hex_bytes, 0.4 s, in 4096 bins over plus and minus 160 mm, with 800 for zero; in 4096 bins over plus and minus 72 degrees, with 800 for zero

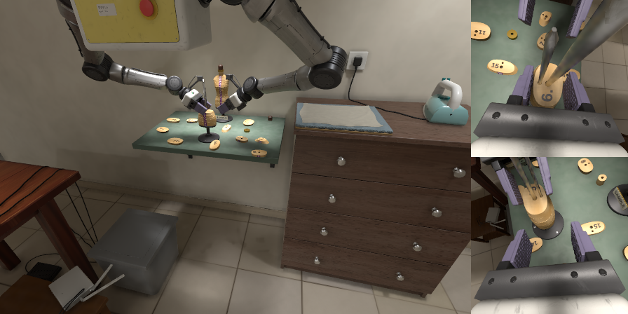R -59 356 1046, -75 57 32, 39 0 92, 62. L -152 365 1060, 79 58 -21, -26 0 -97, 47. Base. Camera 1340, -1 51 86, 100 3 0

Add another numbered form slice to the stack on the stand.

8008008008008008005647F9800803800800800619800800800
